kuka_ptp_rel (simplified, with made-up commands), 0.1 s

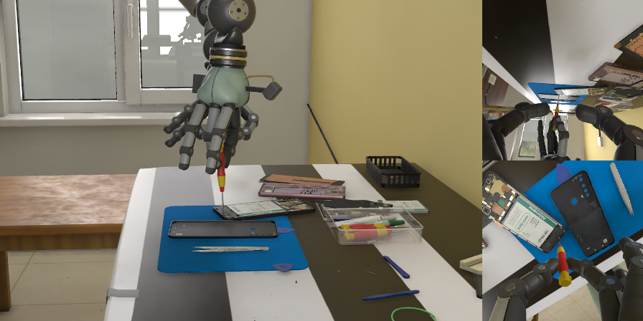R joints 89 -6 -114 100 -70 0 -46, 340 60 800, -7 -9 -99, -47 -88 11, 5, tips 0 -12 144, 23 78 145, 0 11 146, -23 78 145. L joints 76 81 -119 111 -30 24 -63, 348 270 789, 0 -71 -71, 100 0 0, 29, tips 0 24 129, 23 -102 129, 0 -23 131, -23 -103 129. Torso joints 729. Base. Camera 321 -1054 1051, 4 97 -22, 100 -4 0

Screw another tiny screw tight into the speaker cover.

R: PTP_REL {A1 -1.57, A2 1.89, A3 1.71, A4 0.71, A5 -0.55, A6 -1.62, A7 11.27}
R: GRIP(0.0)
